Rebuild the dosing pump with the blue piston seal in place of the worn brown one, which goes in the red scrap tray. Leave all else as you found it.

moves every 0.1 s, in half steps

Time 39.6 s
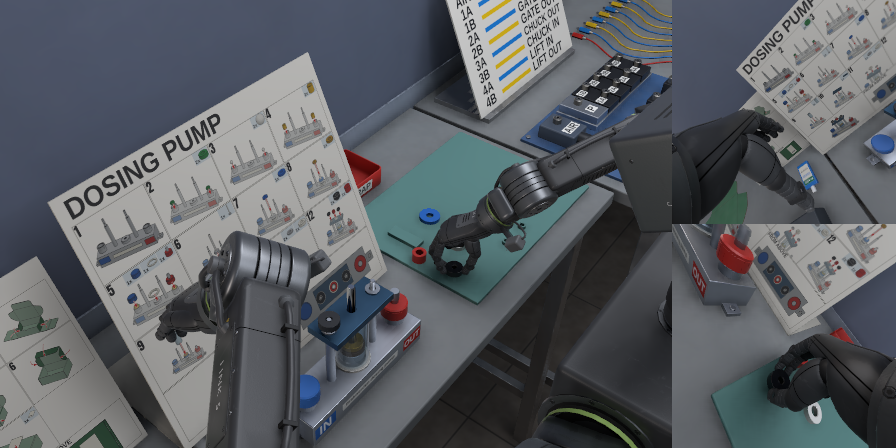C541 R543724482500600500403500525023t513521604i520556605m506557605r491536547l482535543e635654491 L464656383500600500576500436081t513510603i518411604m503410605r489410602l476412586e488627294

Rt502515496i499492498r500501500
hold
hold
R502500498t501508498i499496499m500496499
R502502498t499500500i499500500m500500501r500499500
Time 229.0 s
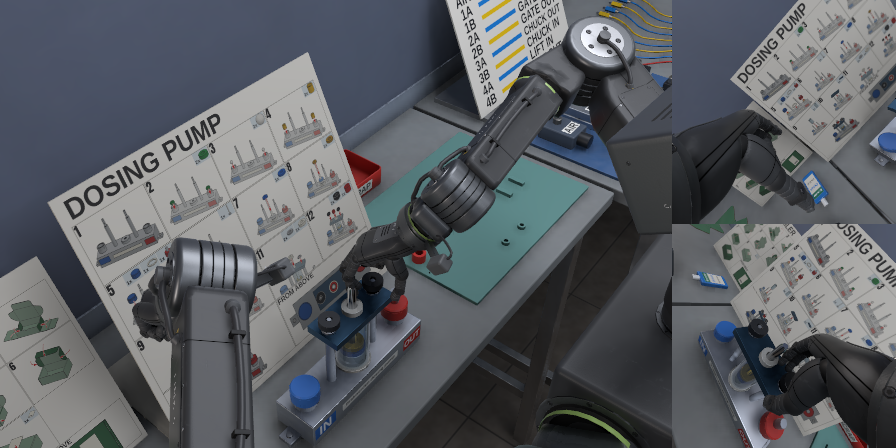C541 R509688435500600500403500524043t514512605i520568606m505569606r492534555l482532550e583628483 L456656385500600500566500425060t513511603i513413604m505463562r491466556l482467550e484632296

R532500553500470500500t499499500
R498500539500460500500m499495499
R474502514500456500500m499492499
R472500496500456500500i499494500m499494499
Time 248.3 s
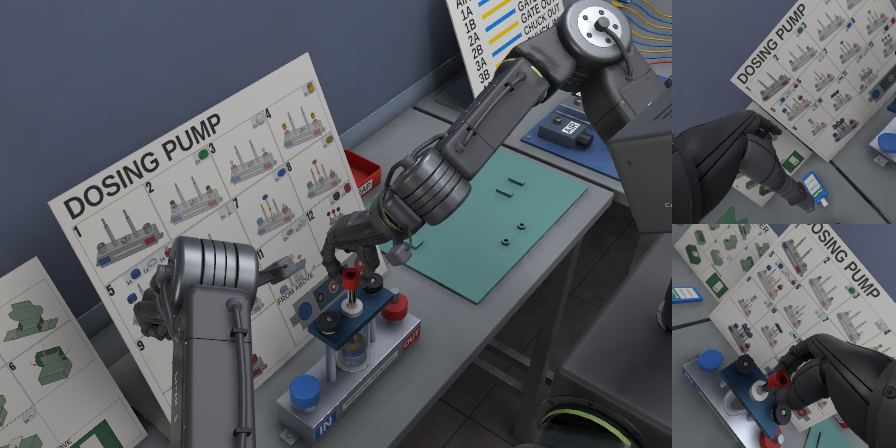C541 R500678430500600500410500544018t512524604i520554605m505555604r492536547l482535543e575616471 L456656386500600500566500425060t513511603i513413604m505463562r491466556l482467550e484632296

R506534499
R504542499
R502542500
R502534500
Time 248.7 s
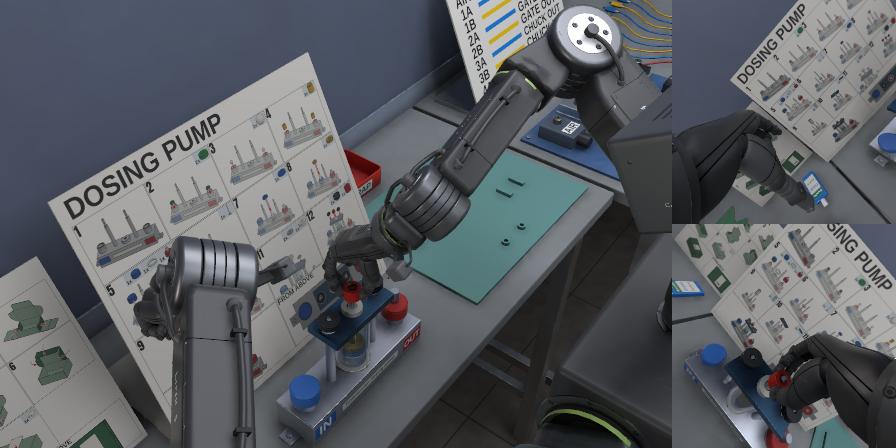C541 R500684430500600500410500544018t512524604i520554605m505555604r492536547l482535543e573619472 L456656386500600500566500425060t513511603i513413604m505463562r491466556l482467550e484632296

R504520499
R504510501
hold
hold
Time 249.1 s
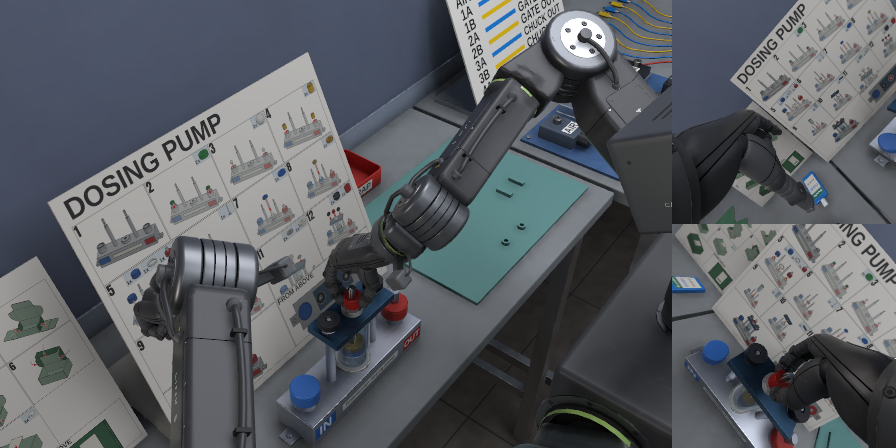C541 R500687430500600500410500544017t512524604i520554605m505555604r492536547l482535543e572620472 L456656386500600500566500425060t513511603i513413604m505463562r491466556l482467550e484632296

hold
R502500500t500506499i500496499m500496499
Rt500501500i500499500m500499500
Rt500499500i500501500m500501500
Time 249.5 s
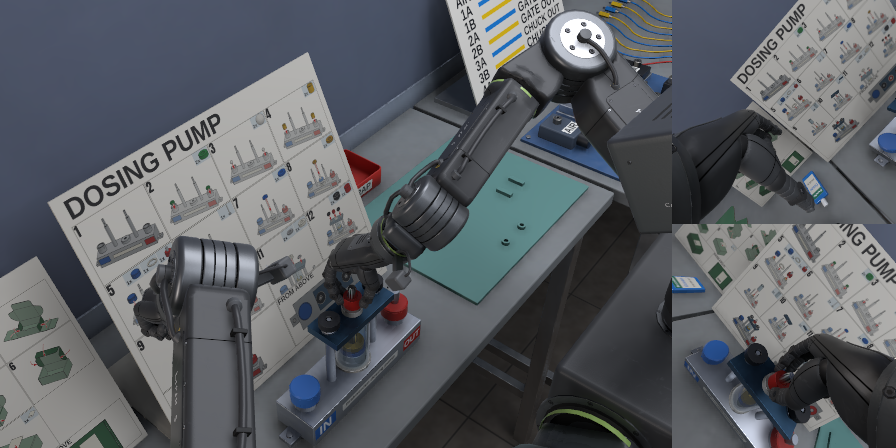C541 R500687430500600500410500544019t511523604i520554605m505556605r492536547l482535543e572621472 L456656386500600500566500425060t513511603i513413604m505463562r491466556l482467550e484632296

R504498501t500499500i500502500m500502500
R504486501t500498500i500503500m500503500
R506468501t500498500i500503500m500503500e511482496
R518442498t501491500i500509500m500508500r500500501l500500502e526468497
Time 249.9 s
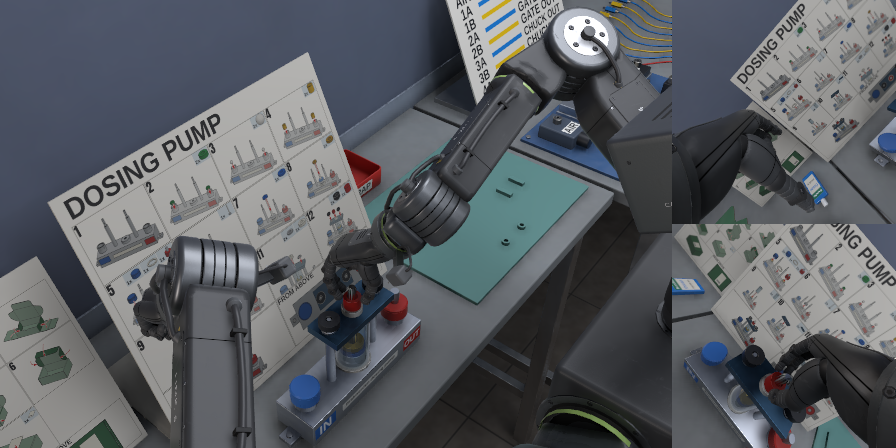C541 R500684430500600500410500544025t511521604i520557605m505559605r492536547l482535543e573620472 L456656386500600500566500425060t513511603i513413604m505463562r491466556l482467550e484632296

R538422496t501487500i500513500m500512500r500498505l500499503e544454497
R568416492r500499504l501498505e568436494
R592424491i500507500e583436497
R608438489r500500502l500500503e590444499
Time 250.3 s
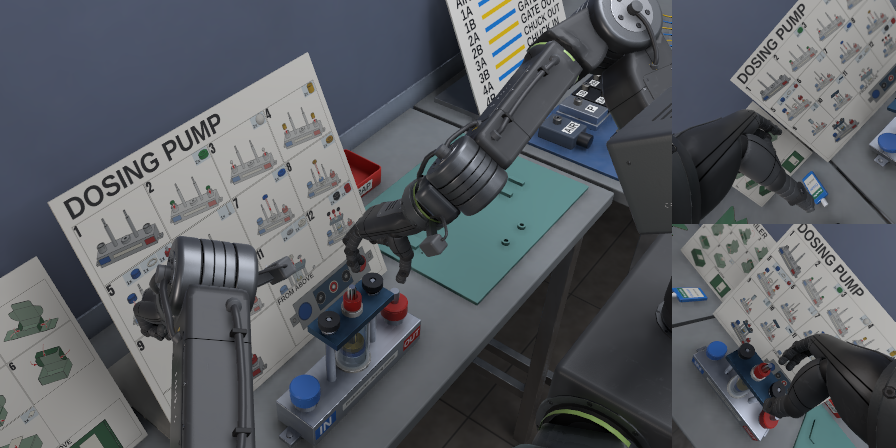C541 R511671428499600500410500544048t512509604i520570605m505570605r492535551l482533548e583610471 L456656386500600500566500425060t513511603i513413604m505463562r491466556l482467550e484632296

R610450489l500500502e595448494
R592462493r500500502e582458493
R570474493l500500501
R542486495r500500502l500500501
